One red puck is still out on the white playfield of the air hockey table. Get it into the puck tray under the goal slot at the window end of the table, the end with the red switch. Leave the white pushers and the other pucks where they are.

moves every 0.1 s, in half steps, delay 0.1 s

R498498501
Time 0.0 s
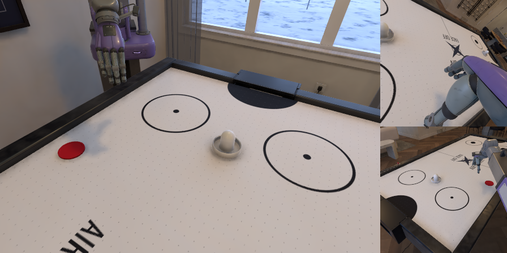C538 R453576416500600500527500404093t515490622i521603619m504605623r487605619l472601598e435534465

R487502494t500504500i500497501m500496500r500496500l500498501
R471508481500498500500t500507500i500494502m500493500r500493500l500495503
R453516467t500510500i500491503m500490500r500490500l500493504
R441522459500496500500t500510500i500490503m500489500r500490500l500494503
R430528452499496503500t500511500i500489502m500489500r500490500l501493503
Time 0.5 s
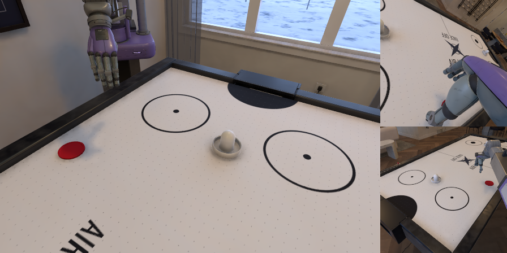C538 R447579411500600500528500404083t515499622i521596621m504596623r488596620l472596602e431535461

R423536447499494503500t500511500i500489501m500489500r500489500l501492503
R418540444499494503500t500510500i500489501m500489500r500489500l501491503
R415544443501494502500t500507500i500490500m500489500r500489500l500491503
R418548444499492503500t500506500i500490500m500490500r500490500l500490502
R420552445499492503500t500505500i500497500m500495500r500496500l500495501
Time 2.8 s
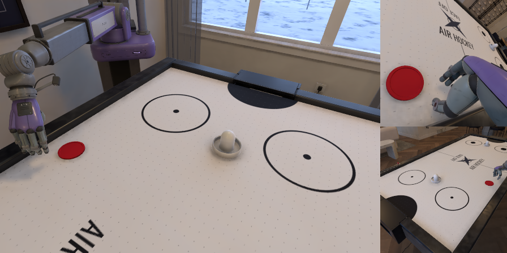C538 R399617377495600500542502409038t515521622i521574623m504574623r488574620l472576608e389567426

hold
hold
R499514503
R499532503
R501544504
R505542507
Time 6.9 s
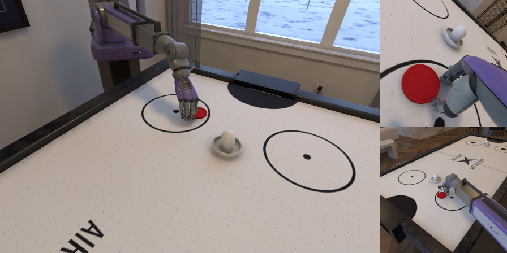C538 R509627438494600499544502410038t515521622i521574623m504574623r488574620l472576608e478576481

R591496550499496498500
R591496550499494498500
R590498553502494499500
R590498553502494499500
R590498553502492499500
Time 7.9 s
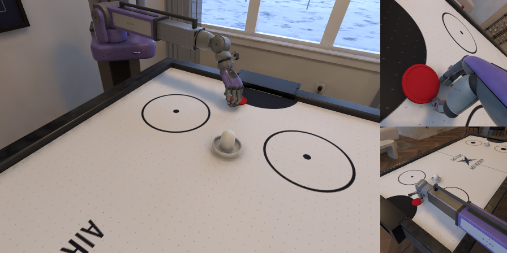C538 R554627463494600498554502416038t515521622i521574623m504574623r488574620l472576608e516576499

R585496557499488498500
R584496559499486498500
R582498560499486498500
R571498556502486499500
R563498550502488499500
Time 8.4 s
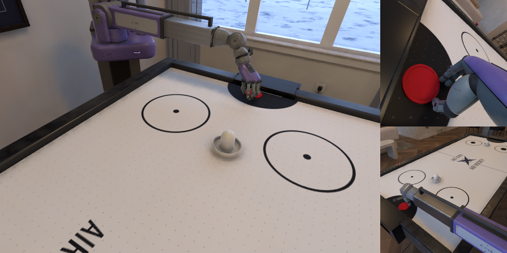C538 R575627478494600498563502422038t515521622i521574623m504574623r488574620l472576608e533576509

R551496542500488500500
R539496534499490498500
R523498521
R507498508
hold
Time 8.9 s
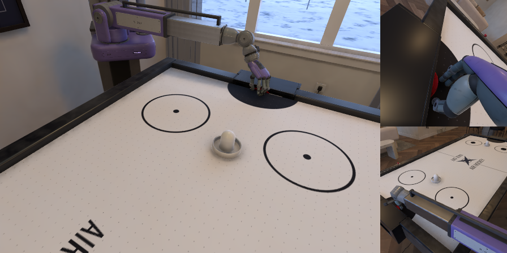C538 R585627486495600497568502427038t515521622i521574623m504574623r488574620l472576608e543576515

hold
hold
hold
R496498500
hold
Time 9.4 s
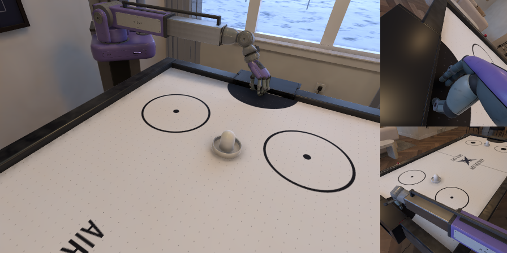C538 R585627486495600498568502427038t515521622i521574623m504574623r488574620l472576608e543576515

hold
hold
R496482495t500497500i500503500m500503500r500503500l500504499
R494464491t500494500i500507500m500507500r500507500l500507499
R491446488t500490500i500510500m500510500r500510500l500508498
R490438485t500489500i500511500m500511500r500511500l500508498
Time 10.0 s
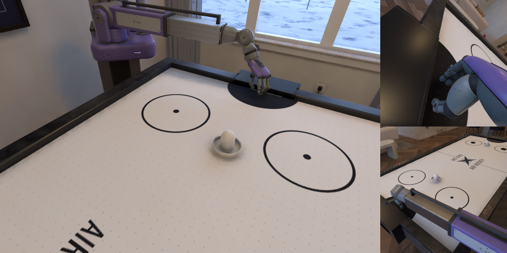C538 R584624485495600498568502427043t515519622i521577623m504577623r488577620l472579607e542573515

R486428482t500489500i500511499m500511500r500511500l500508497
R486420480t500489500i500510499m500511500r500511500l500510496
R486414480t500489500i500510498m500511500r500510500l500510496
R487414479t500488500i500510498m500511500r500511499l500509496
R487420479t500488500i500510497m500511500r500511499l499508496
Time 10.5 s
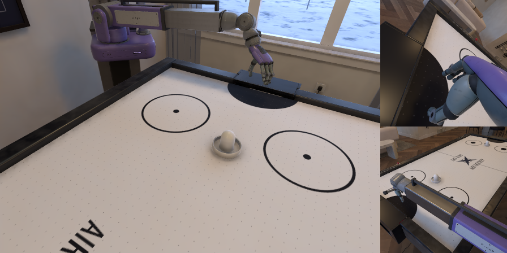C538 R582607481495600498568502427078t515502622i521594622m504594623r487594620l472594602e540558511

R488430481t500492500
R490442485r500504500
R491452488
R493472494
hold
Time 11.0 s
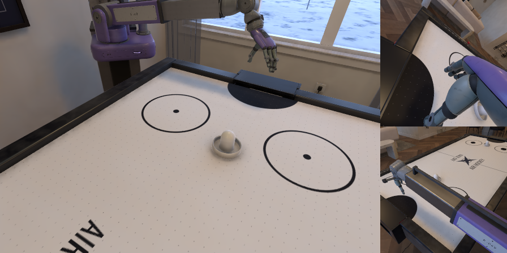C538 R579591476495600498568502427093t515490622i521603619m504605623r487606619l471601599e538544507

hold
R498498501
hold
hold
hold
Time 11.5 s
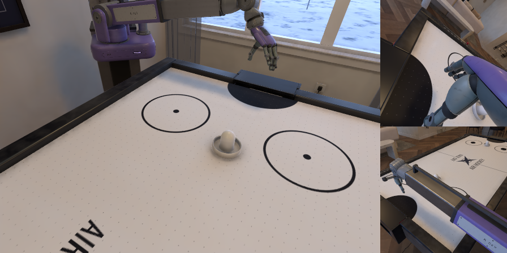C538 R579590476495600498568502427093t515490622i521604619m504605623r487606619l471601599e538543507

hold
hold
hold
hold
hold
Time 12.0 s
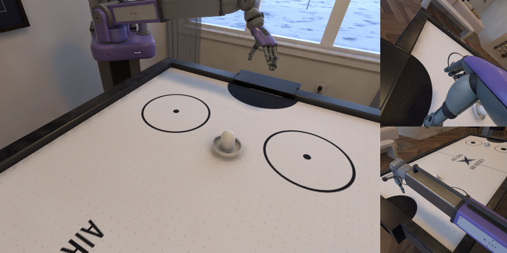C538 R579590476495600498568502427093t515490622i521604619m504605623r487606619l471601599e538543507

done
